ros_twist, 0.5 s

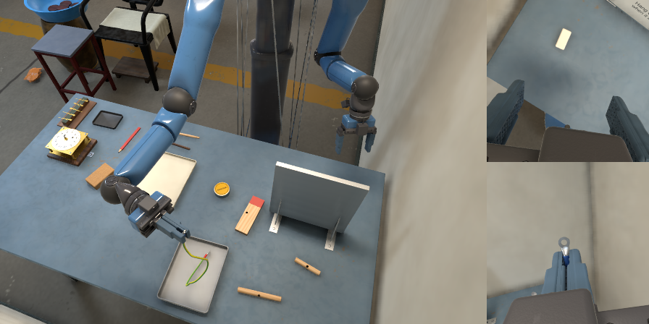R 731 -296 399, 61 79 7, 79 -61 8, 6. L 357 241 198, 34 1 -94, 3 -100 0, 94. Base. Camera 1028 -172 1094, -58 3 -82, 5 100 0

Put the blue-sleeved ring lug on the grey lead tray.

right_twist: {linear: {x: 0.035, y: -0.050, z: -0.159}, angular: {x: -0.64, y: 0.02, z: -0.14}}
right_gripper: {position: 0.000}
left_twist: {linear: {x: 0.000, y: 0.000, z: 0.000}, angular: {x: 0.00, y: 0.00, z: 0.00}}
left_gripper: {position: 0.094}
cmd_vel: {linear: {x: 0.000, y: 0.000}, angular: {z: 0.000}}
